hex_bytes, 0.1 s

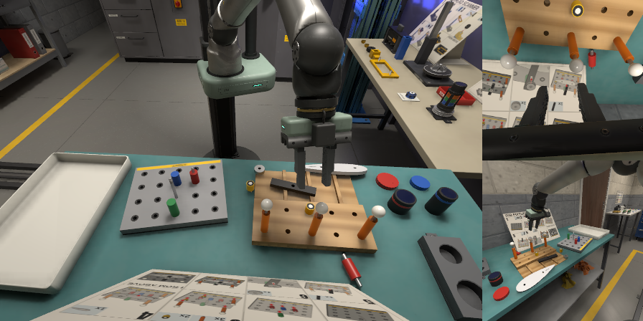R 132 342 293, 6 90 -43, 99 -1 12, 38. Base. Camera 538, -1 70 71, 100 1 0

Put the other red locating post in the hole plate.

7FA86888C7FD7CC7F7A69800800800
